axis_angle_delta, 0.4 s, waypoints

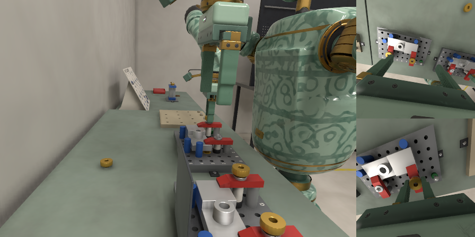R 328 -25 83, 0 0 -100, -8 -100 0, 29. L 419 344 224, 0 -1 -100, 0 -100 1, 110. Base. Camera 514 703 269, -10 -96 -25, -99 9 6

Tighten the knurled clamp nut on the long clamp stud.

right position: 0.2 -0.3 0.0; rotation: -0.01 0.00 -1.00 45.7; gripper: 4.0
left position: 0.1 -0.1 0.0
base: 0.0 0.0 0.0
